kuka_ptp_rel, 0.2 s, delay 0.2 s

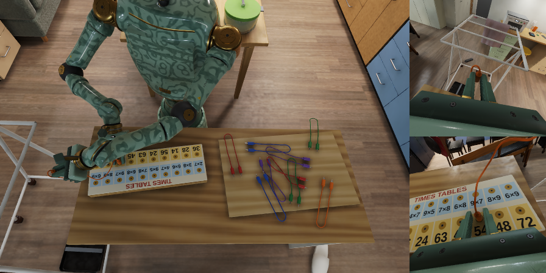R joints 53 30 -70 110 36 -71 -110, 536 -36 936, 70 37 -62, 47 -88 1, 25. L joints 77 -6 -54 44 -119 53 -45, 675 -143 1077, 41 -76 -50, -88 -47 -1, 13. Torso joints 353. Base. Camera 763 375 1849, -45 -12 -89, -33 94 4

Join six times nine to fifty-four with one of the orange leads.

R: PTP_REL {A1 0.03, A2 1.06, A3 0.33, A4 2.26, A5 0.87, A6 -1.55, A7 0.75}
L: PTP_REL {A1 -0.67, A2 -0.41, A3 -0.20, A4 -0.15, A5 -0.17, A6 -0.82, A7 0.14}
L: GRIP(0.0)
